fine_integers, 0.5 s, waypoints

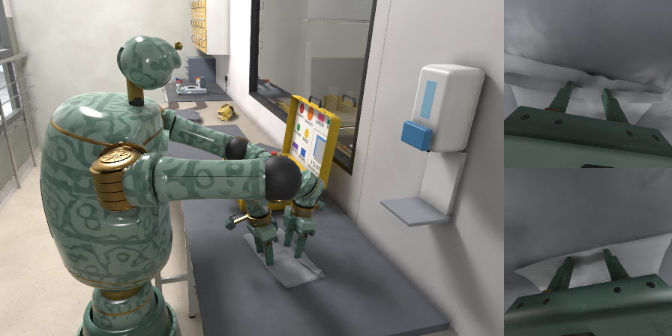R 426 -60 15, 16 4 -99, -25 97 0, 56. L 516 -38 15, -16 -4 -99, 25 -97 0, 53. Base. Camera 223 -944 663, 16 91 -38, 99 -16 3
42563,-6049,1520,-3798,29515,293,5603,51626,-3833,1503,30891,3853,-2501,5342,0,0,0

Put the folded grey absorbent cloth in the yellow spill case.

42605,-6055,1430,-3801,29515,278,5602,51544,-3757,1050,30941,3874,-2490,5641,-2,1,0
